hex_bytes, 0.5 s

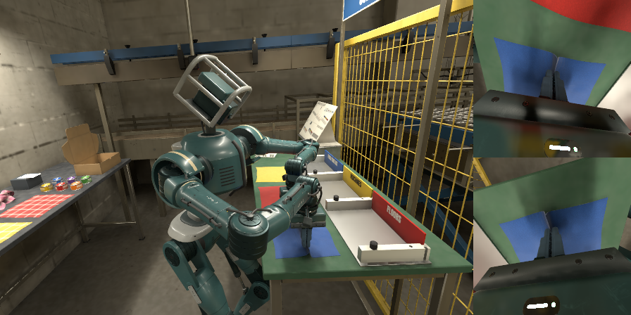R 196 536 688, 0 100 -1, -100 0 1, 2. L 196 535 861, -1 100 1, 100 1 -2, 2. Base. Camera 559, -2 30 95, 100 7 0

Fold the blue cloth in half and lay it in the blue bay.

7FA80962E800800800FFF7FE80662D800800800FFF800800800
